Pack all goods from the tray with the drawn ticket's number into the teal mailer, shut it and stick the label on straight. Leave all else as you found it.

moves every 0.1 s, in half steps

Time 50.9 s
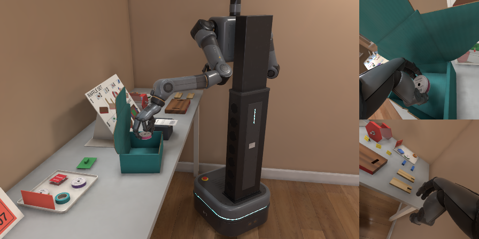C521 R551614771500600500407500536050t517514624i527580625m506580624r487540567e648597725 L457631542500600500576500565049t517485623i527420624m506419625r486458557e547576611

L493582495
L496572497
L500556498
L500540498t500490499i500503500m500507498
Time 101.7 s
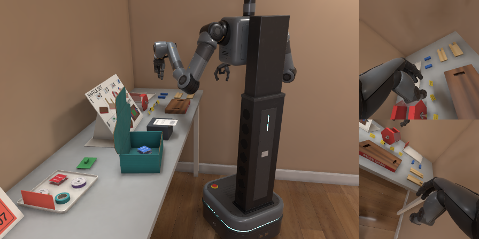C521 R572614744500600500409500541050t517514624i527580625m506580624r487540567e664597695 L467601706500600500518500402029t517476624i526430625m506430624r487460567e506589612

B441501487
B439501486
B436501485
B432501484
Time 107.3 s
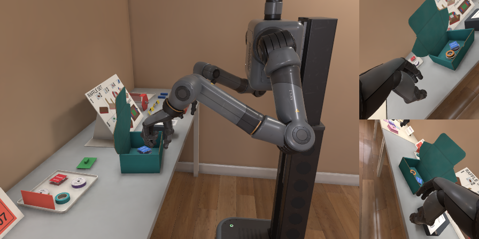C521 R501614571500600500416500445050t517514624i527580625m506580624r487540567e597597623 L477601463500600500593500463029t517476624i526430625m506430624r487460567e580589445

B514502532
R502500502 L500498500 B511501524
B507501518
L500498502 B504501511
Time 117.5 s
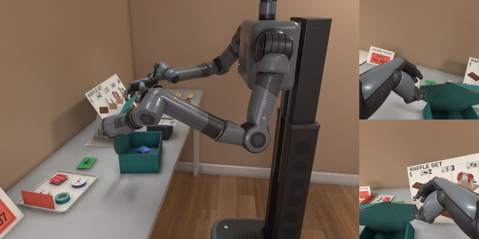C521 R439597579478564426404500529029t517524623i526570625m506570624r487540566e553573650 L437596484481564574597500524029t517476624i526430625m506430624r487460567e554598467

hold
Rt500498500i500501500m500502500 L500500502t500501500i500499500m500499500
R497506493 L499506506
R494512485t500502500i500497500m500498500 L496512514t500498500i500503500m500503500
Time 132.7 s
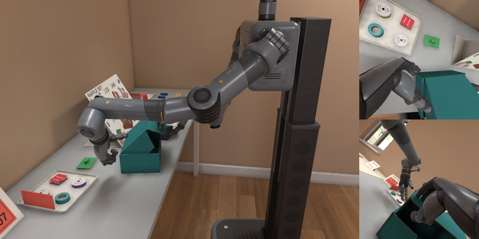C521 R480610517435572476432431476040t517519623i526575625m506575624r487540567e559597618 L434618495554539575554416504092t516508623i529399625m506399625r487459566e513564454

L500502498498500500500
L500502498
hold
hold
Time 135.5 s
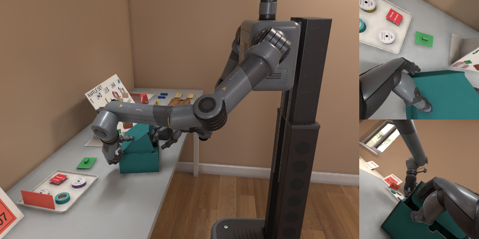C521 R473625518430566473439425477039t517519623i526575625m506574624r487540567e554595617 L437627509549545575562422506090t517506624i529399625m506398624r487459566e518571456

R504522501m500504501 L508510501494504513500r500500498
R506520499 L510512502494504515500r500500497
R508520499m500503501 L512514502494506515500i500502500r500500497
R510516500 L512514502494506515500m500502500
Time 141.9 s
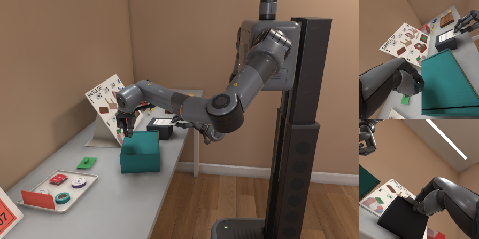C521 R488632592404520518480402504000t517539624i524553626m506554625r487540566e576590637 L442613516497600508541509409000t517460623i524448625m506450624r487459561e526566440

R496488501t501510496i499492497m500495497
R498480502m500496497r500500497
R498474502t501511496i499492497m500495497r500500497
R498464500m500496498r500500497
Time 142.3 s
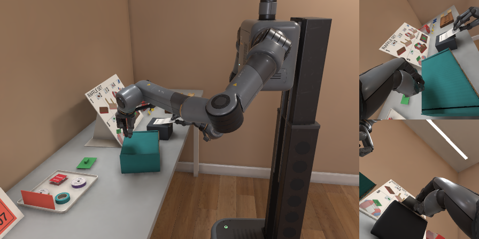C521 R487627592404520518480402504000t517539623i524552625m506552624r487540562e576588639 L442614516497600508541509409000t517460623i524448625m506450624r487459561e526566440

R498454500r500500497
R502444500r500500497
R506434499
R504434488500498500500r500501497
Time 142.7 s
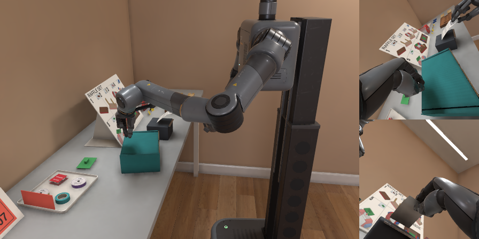C521 R488614591404521518479402504000t517539623i524551625m506552624r487540559e578584645 L442614516497600508541509409000t517460623i524448625m506450624r487459561e526566440

R498442475
R485462453500494500500
R471486429500490498500r500501499
R460500411501488496500e456532459
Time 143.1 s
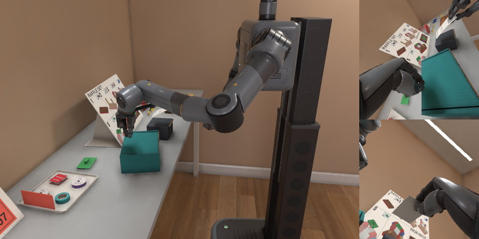C521 R483608579403522514478402503000t517539623i524551625m506552624r487542557e576585644 L442613516497600508541509409000t517460623i524448625m506450624r487459561e526566440

R457508404501488496500
R457512402501486496500
R457512404501486496500
R457510404499486496500
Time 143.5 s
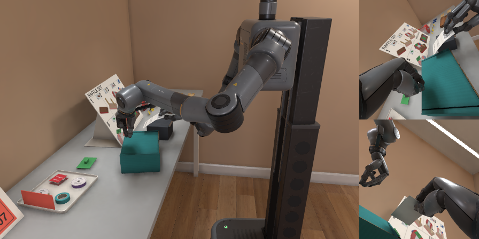C521 R473610558403525505475403501000t517539623i524551625m506552624r487542557e565592631 L442614516497600508541509409000t517460623i524448625m506450624r487459561e526566440

R457510404499486494500
R456510406499488494500
R460510411501488494500
R469508430501490496500
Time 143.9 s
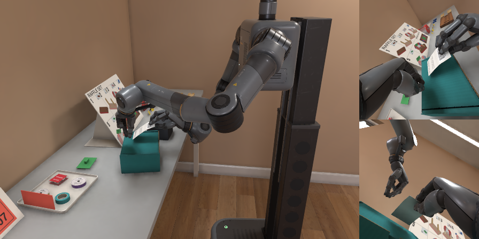C521 R464613538404528496472404498000t517539623i524551625m506552624r487542557e555596617 L442614516497600508541509409000t517460623i524448625m506450624r487459561e526566440

R479506452500492498500
R490504474
R497500493
hold
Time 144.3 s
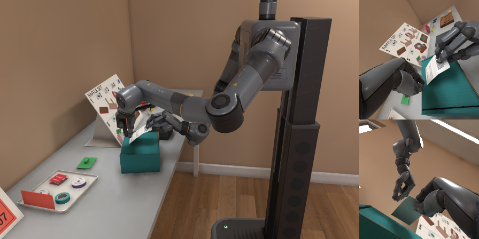C521 R462613533404529494471404498000t517539623i524551625m506552624r487542557e552596612 L442614516497600508541509409000t517460623i524448625m506450624r487459561e526566440

hold
R500504502498500498500 L501502506
R500510502499500496500 L501506516
R500518502499502494500 L503514543
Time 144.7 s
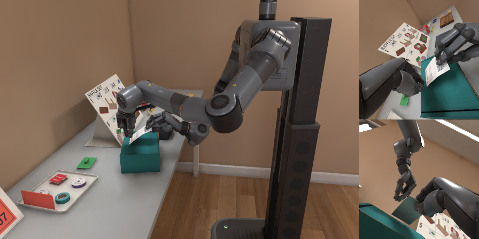C521 R462615533405531494470405498000t517539623i524551625m506552624r487542557e552596612 L442615518497600508541508409000t517460623i524448625m506450624r487459561e526566441

R499524504501504492500 L506524566500502500500
R501526504501502494500 L508534566
R502524502499500496500 L506538550
R504522501 L504536525
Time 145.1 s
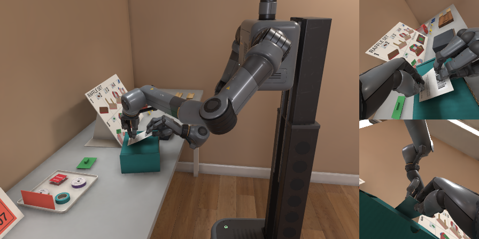C521 R462620534406534495466406499000t517539623i524551625m506552624r487542557e553597611 L444622531497600508540508408000t517460623i524448625m506450624r487459561e523571448

R504520499 L501532506
R504514499t502511496m500497499r500501500 L500526500
R502510500 L500520500
L500514500
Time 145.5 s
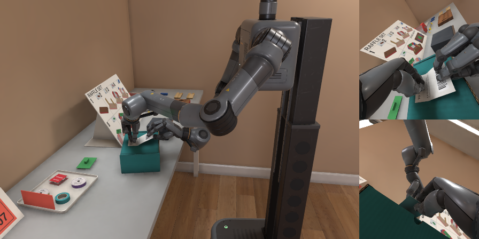C521 R463623534406534495466406499000t517539623i524551625m506552624r486543556e553597610 L443626531497600508540508409000t517460623i524448625m506450624r487459561e523573450

L502514500t500495499i500503499m500502499
L500514500500500500500t501492497i500505498m500503498r500500499
L500514498t501490497i499506498m500504498r500500497
hold
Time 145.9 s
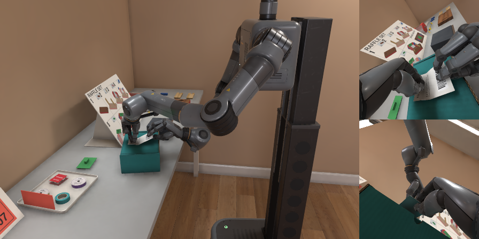C521 R463623534406534495466406499000t517539623i524551625m506552624r486543557e553597609 L443626531496600508540509409000t517458623i524448625m506451624r487459560e523573450

Lr500499497
Rt502508497i500494498m500498499 Lt501492497
R498498500t501503499i500498499m500499499 Li500505498r500499498
Rt500499500i500501500m500501500 Lt500493497
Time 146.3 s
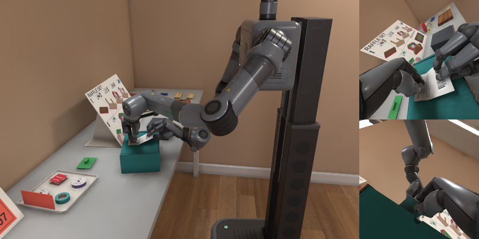C521 R463623534406534495466406499000t517538623i524552625m506552624r486543557e553597610 L443626531496600508540509409000t517458623i524448625m506451624r486457557e523573450

R496496499t500499500i500502500m500502500
R496494499500500498500i500501500m500501500 Lt500493497
R496494501501500496500i500501500m500501500
R496494501501500492500t500496500i500504500m500504500
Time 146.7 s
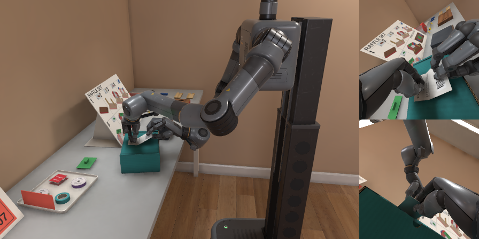C521 R462622534407536495464407499000t517537624i524553625m506554624r486543557e553597610 L443627531497600508540509409000t517459622i524448625m506451624r486457556e523573450

R496496501501502480500t500490500i501511500m500510501r500498504 Li500504498
R498496502501502470500t500489500i501511500r500497506 Lt500493497
R498496502501500466500t500490500r500498507
R500494500501498466500t500494499i500503500r500499506 Lt500494497
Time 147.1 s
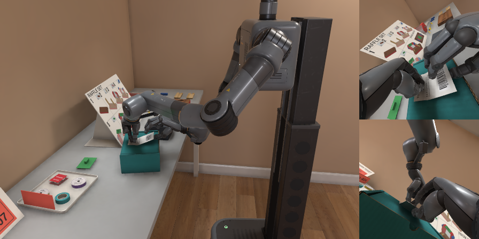C521 R462622534417555496445417498022t517525624i525564625m506563625r487540563e558598612 L443627531497600508540509409000t517459622i524448624m506451624r486457556e523573450

R504494501502500464500t500497499r500500504 Lt500493498
R508492499502500464500t500499499 L500512500
R512492500501498470500t499500500r500500501
R512494500502498474500t499501500e515504492 Lt500493498i500505499
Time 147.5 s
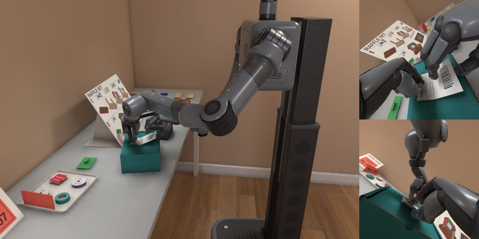C521 R464621534432574496426432497023t517524623i525564625m506564625r487540566e564600610 L443627531496600508539509409000t517458622i524448625m506451624r486457556e523573450

R510496500503500484500t499502500
R510498500t499502500 Li499506498
R510498500t500502500 Lt501493498i499507497
R510498502 Lt501494499i499508498m500504499
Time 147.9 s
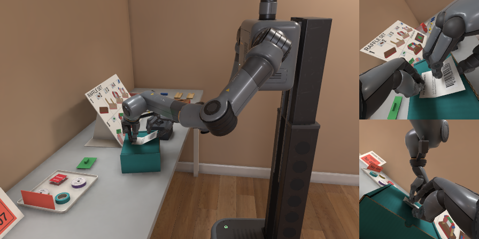C521 R466621534436577497423436497020t517528623i525564625m506564625r487540566e566600610 L443627532496600508539509409000t517458622i524448625m506451624r486457556e523573450

Lt501497499i499507498m500503499r500500501
R504500501t500501501 Lr500501502
Rt500502501 Lr500501503
hold
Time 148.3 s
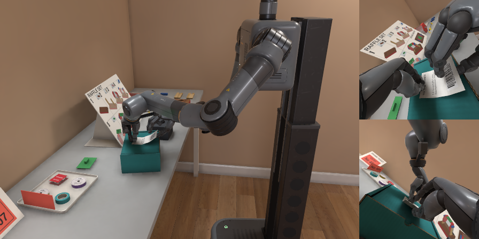C521 R467620534436577497423436496019t517528624i525564625m506564625r487540566e567600610 L443627532496600508539509409000t517458622i524448625m506451624r487458559e523573450

Rt500501500
Lr500500501
hold
R496502497
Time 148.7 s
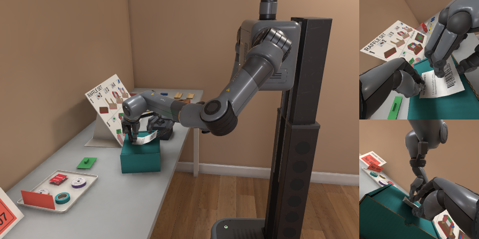C521 R467620534436577497423436497018t517529624i525564625m506564625r487540566e567600610 L443627532496600508540509409000t517458622i524448625m506451624r487458560e523573450

hold
hold
hold
R498502502499500504500
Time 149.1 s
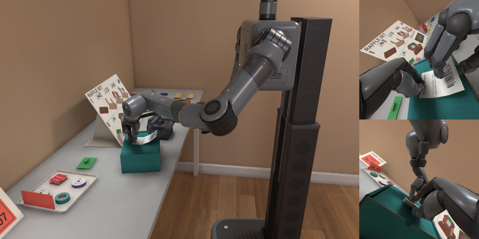C521 R466621534436576497424435497018t517529624i525564625m506564625r487540566e566600610 L443627532496600508540509409000t517458622i524448625m506451624r487458560e523573450

R498504500498500510500
R496506499499500516500
R494506499499500520500
R494506499499500522500
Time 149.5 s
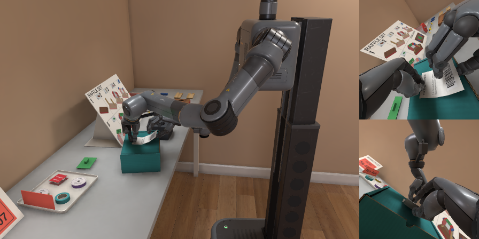C521 R465621534426567496433426497018t517529624i525564625m506564625r487540566e565599612 L443627532496600508540509409000t517458622i524448625m506451624r487458560e523573450

R494506499499500522500
R496506499499500518500
R496504499500500512500
hold
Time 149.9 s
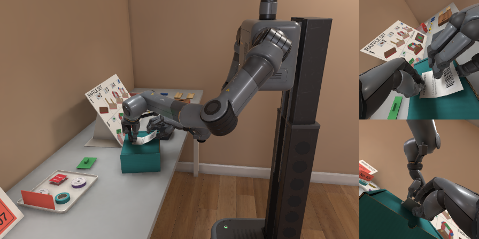C521 R465621534419558496442419498018t517529624i525564625m506564625r487540566e562599612 L443627532496600508540509409000t517458622i524448625m506451624r487458560e523573450

R498502500500500502500
hold
hold
Rt500502500i500499500m500499500 L503506496
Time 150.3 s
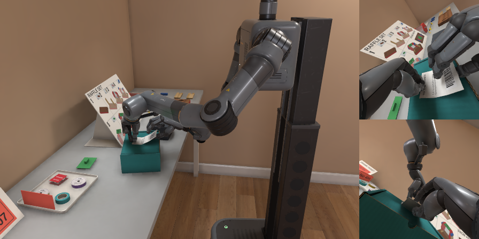C521 R465621534418557496443418498018t517529624i525564625m506564625r487540566e561599612 L443627532496600508540509409000t517458622i524448625m506451624r487458560e523573450

Rt500506499i500497500m500497499 L503498496
Rt500503500 L501488494t501495499i500504498m500501499
Rt500503499 L501478492t501493499i500504498m500501499r500500499
Rt500506498i500497499m500497499r500500499 L507478479t501492498i500504498m500501499
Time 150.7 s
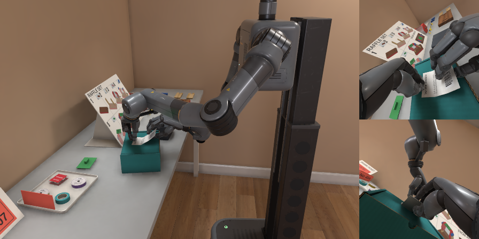C521 R464622534418558496442418498011t517534623i525561625m506561624r487540566e561599612 L444624530497600508540509409000t517459623i524448625m506451624r487458560e523572449

Rt500504500i499495500m500496500r500500501 L512488463t501491497i500506498m500503498r500499498
L514496452m500503498r500499498
R500500498t500501501i500496500m500497501r500500501 L512500449r500499498
Rt500503501i499494500m500496501 L511504455t501496498i500505498m500501499r500499498
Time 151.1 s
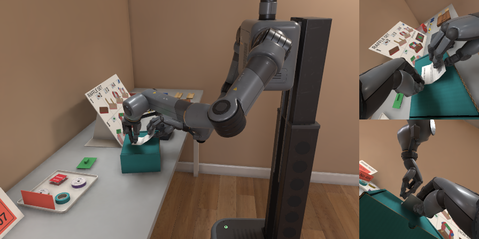C521 R464622534418558496442418498003t517537624i524556625m506557625r487540567e561599612 L446623520496600508540509409000t517458623i524448625m506451624r486457557e528570442

Rt500504500m500495500 L509510467t500499500i500503499m500499500r500500499
Rt500505500m500495500 L505514483t500499499i500502499r500501502
Rt500504499i500497499m500498499r500500499 L501516494r500502503
Rt501508497i500496498m500497498r500500497 L500516500t500499499m500501500r500501503
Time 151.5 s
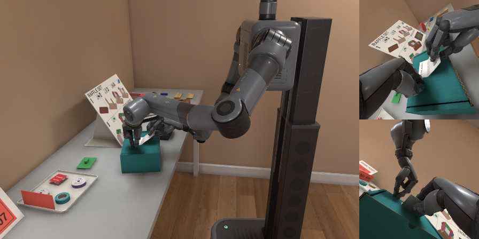C521 R464622534418558496442418498000t517539624i524554625m506553625r487540566e561599612 L447626516497600508540509409000t517459623i524448625m506450624r487458559e530570440

Rt501511495i500494497m500496497 L500512500r500501502
Rt501511496r500500497 L500506500
Rt501511496i499493498m500495498r500500497 Lt500497499i500503499m500501499r500500501
Rr500500497 Lt501493498i500505498m500503498
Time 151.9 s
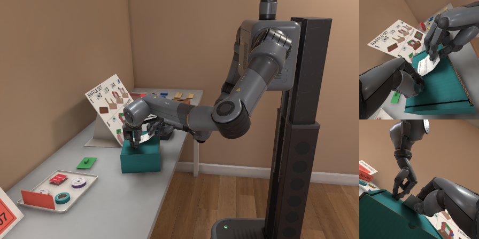C521 R464622534418558496442418498000t517540623i524553625m506553624r487540562e561599612 L447627516497600508540509409000t517459622i524448625m506451624r487459561e530570440

Rr500500497 Lt501492497r500499498
Rr500500497
Lt501496499i500503499m500501500r500499497
R500496502500500502500r500501497 Lt500499500i500501499m500500501
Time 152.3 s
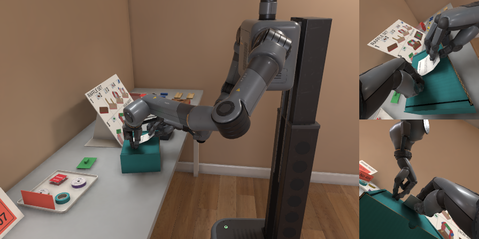C521 R464621534418558496443418498000t517540623i524552625m506552624r487540559e561599612 L447627516497600508540509409000t517458622i524448625m506451624r487458558e530570440

R498492502499500506500 Lt500499500r500500501
R498490502499500508500 Lt500499500r500501502
R498492502501500508500r500501499 Lt500496499i500504499m500502499r500501503
R498492502501500506500 Lt501492497i499506498m500503498r500500501
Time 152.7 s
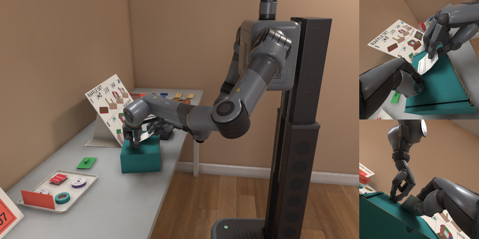C521 R464619534415553496447415498000t517540623i524552625m506552624r487542557e560598613 L447627516497600508540509409000t517459623i524448625m506451624r487459560e530570440

R498490502499500506500 Lr500499498
R498490500499500508500
R498492500500500510500 Lt501492498i499506498r500499497
R498492502500500512500
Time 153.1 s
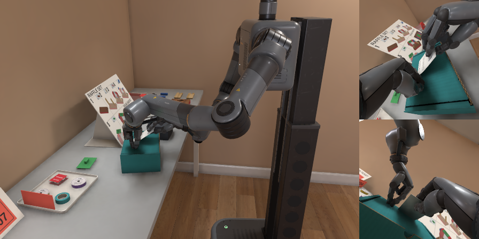C521 R464617534412547496453412498000t517540623i524552625m506552624r487542557e559598613 L447627516497600508540509409000t517458622i524448625m506451624r486457557e530570440

R496490501500500512500
R496490499498500512500
R498490500498500512500
R498492500500500512500 Lt501499500i500503499m500499500
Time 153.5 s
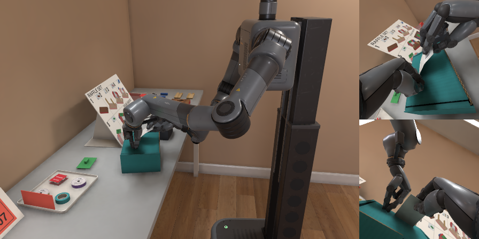C521 R463615534408539495461408499000t517540623i524552625m506552624r487542557e557597613 L447627516497600508540509409000t517458623i524448625m506451624r486457557e530570440

R498494500500500510500 Li500502499r500501501
R498496500499500508500 Lt500500499r500501503
Lt500498499i500503499m500502500r500501503
Lt501494497i500505498m500504498
